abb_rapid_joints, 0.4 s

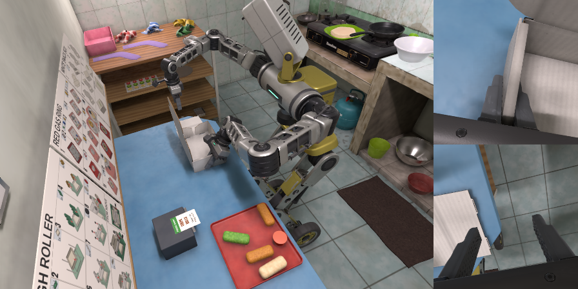R joints 122 64 -124 95 103 -84 26, 445 -370 79, 0 1 -100, 0 -100 -1, 65. L joints 96 23 -107 121 -129 82 -74, 437 43 23, 59 0 -80, 1 -100 0, 9. Torso joints 310. Base. Camera 598 783 832, -20 -70 -68, -93 36 -9
T_ROB_R: MoveAbsJ [122.0,63.8,-124.0,95.1,103.4,-84.2,26.3], vmax, fine, tool0;
T_ROB_R: g_MoveTo 65.1;
T_ROB_L: MoveAbsJ [96.5,22.9,-107.2,121.1,-129.0,82.0,-74.2], vmax, fine, tool0;
T_ROB_L: g_MoveTo 9.5;
Set_torso [309.5];
Set_base [0.0,0.0,0.0];

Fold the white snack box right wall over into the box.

T_ROB_R: MoveAbsJ [119.2,64.3,-124.4,96.4,101.4,-81.2,27.4], vmax, fine, tool0;
T_ROB_L: MoveAbsJ [96.1,24.2,-107.4,122.1,-130.6,81.0,-73.3], vmax, fine, tool0;
T_ROB_L: g_MoveTo 0.0;
